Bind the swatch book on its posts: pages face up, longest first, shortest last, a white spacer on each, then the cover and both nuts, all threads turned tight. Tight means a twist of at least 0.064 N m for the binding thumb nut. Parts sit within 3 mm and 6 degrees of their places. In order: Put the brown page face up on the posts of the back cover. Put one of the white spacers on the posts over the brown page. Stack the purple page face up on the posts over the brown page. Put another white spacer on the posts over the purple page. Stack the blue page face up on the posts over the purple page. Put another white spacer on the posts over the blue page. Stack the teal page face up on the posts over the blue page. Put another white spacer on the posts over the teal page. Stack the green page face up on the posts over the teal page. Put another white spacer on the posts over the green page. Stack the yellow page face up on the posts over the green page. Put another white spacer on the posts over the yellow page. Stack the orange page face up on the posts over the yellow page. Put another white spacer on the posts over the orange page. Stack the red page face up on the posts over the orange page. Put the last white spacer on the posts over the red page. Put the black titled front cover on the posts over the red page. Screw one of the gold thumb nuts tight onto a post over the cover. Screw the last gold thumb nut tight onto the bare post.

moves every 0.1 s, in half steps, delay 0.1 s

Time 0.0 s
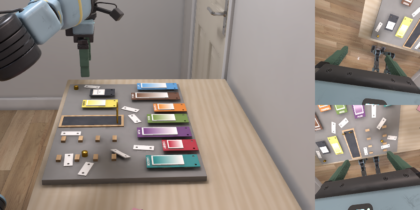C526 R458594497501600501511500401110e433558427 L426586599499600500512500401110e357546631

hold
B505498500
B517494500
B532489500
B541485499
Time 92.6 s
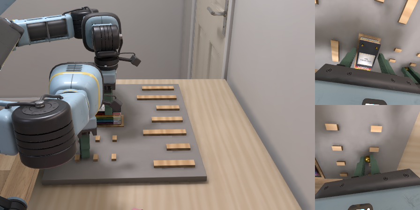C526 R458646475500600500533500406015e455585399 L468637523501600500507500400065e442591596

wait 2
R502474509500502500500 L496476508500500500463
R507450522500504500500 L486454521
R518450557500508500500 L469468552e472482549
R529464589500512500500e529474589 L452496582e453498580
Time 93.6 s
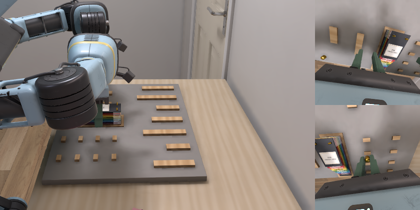C526 R466632501499600499521500402015e462577428 L453633547501600500507500400028e424590621

R534472603500516497500 L443516597
R532474600502514499500 L443516597
R524480580502510499500 L444514594501498502500
R517486555502508499500 L446514590
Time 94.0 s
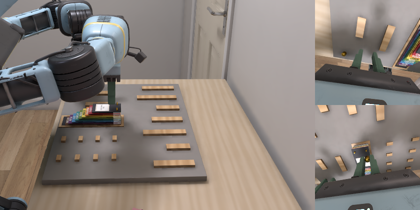C526 R473626523499600500510500401015e461575450 L441637568501600500507500400028e400594637

R511492527 L457512571
L471508548
L486504524
hold
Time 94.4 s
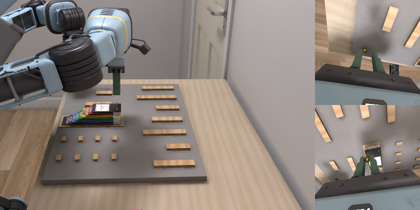C526 R475625528500600500508500400015e460575453 L432639582501600500507500400028e384595642

hold
hold
R500500500
hold
hold
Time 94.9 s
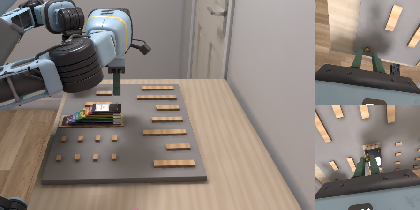C526 R475625528500600500508500400015e460575453 L432639582500600500507500400028e385595642

R501514502
R501526502
R500526500
R499520498
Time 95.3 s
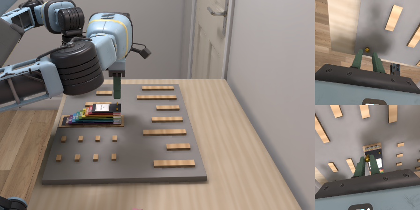C526 R475629528500600500508500400015e460577453 L432639582500600500508500400028e385595642

R499514498
R502512499
R503510500
R500508500
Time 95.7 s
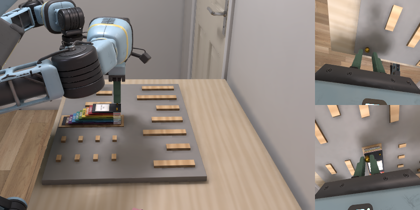C526 R475632528500600500508500400015e461579453 L432639582501600500507500400028e385595642

R500508500
R500508500
hold
R500502500
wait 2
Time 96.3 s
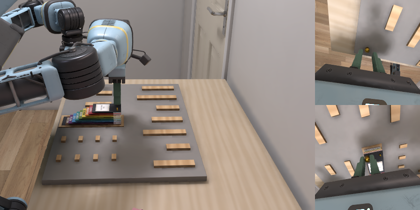C526 R475633528500600500508500400015e461579453 L432639582501600500507500400028e385595642

R500502500499524498500
R500502500499552498500e497488502
R500502500500580500500 Le498494501
R500502500500600500500
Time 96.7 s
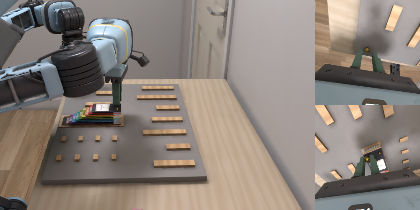C526 R475633528500600500473500404015e460577453 L432639582500600500507500400028e385594642

R500502500499610498500
R501502502499612498500
R501502502500612500500
R501502502500612500500
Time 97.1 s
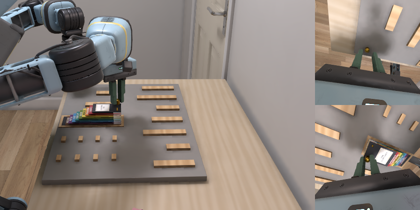C526 R475633528500600500411500455015e460575453 L432639582501600500507500400028e384594642

R503502500499612498500e492478503
R502502499499612498500 L501500502
R502502499499614498500
R500502500499612498500
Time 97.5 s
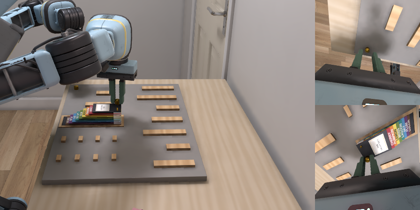C526 R475633528500600500407500538015e458571454 L432639582501600500507500400028e384594642

R503502500499612498500
R503502500499612498500
R502502499499612498500e489474506
R502502499499612498500
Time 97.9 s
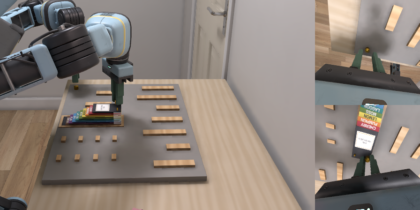C526 R475633528500600500466500594015e457567455 L432639582501600500508500400028e384594642

R502502499499612498500
R502502499499612498500
R502502499499612498500
R502502499499612498500
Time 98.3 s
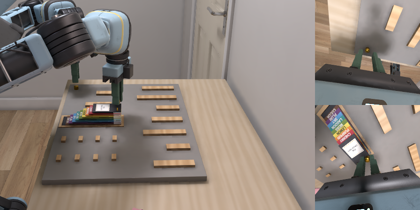C526 R475633528500600500557500582015e454562456 L432639582500600500507500400028e384594642

R502502499499612498500
R502502499499608498500e481472515
R504500499499590498500
R504500499499564498500
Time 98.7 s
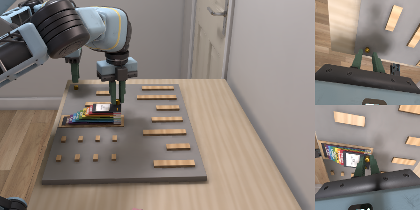C526 R475633528500600500596500530015e451557459 L432639582501600500507500400028e384594642

R503500500499534498500
hold
hold
R502502499500476500510
